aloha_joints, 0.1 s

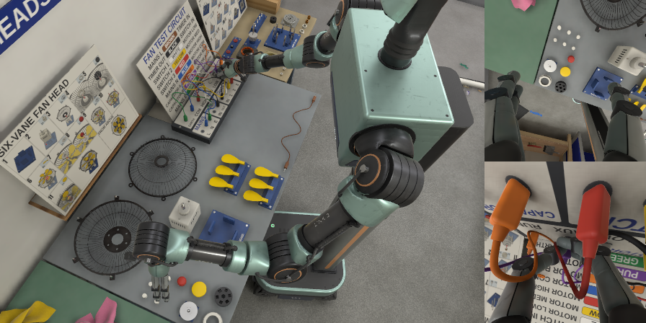R joints 2 30 47 -12 -10 -52, 473 -618 857, 63 -44 -65, 38 89 -23, 0, tips 0 -6 143, 12 -4 141, -12 14 147. L joints 25 17 88 16 -114 89, 528 343 1079, 0 0 -100, 0 -100 0, 126, tips 0 75 145, 12 -74 147, -12 -74 147. Torso joints 931. Base. Camera 355 581 2070, -1 -51 -86, -100 -5 5
[0.441, 0.289, 1.538, 0.285, -1.981, 1.561, 1.00, 0.000, 0.075, 0.145, 0.012, -0.074, 0.147, -0.012, -0.074, 0.147, 0.035, 0.529, 0.819, -0.215, -0.175, -0.901, 0.00, 0.000, -0.006, 0.143, 0.012, -0.004, 0.141, -0.012, 0.014, 0.147, 0.931, 0.000, 0.000, 0.000]

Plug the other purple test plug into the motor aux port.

[0.445, 0.285, 1.538, 0.280, -1.985, 1.560, 1.00, 0.000, 0.075, 0.145, 0.012, -0.074, 0.147, -0.012, -0.074, 0.147, 0.061, 0.527, 0.763, -0.003, -0.159, -1.100, 0.00, 0.000, 0.020, 0.125, 0.012, -0.017, 0.133, -0.012, -0.016, 0.131, 0.930, 0.000, 0.000, 0.000]
